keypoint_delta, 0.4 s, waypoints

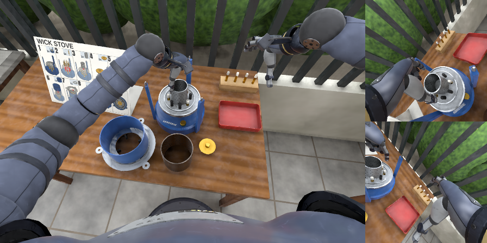R 238 411 434, 0 100 0, -22 0 98, 96, tips 15 -34 109, 21 126 110, 4 127 111, -13 128 107, -30 122 87. L -13 494 463, 0 100 0, -54 0 -84, 58, tips 15 3 124, 15 -97 125, 6 -44 74, -10 -41 66, -22 -40 59. Base. Head -5 60. Camera 737, 0 87 50, 100 0 0

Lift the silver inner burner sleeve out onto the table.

R500500500t500500500i500500499m500499500r500500500l500500500 L499518501502501504498501497t500500500i500500501m500500500r500500500l500500500 E501499
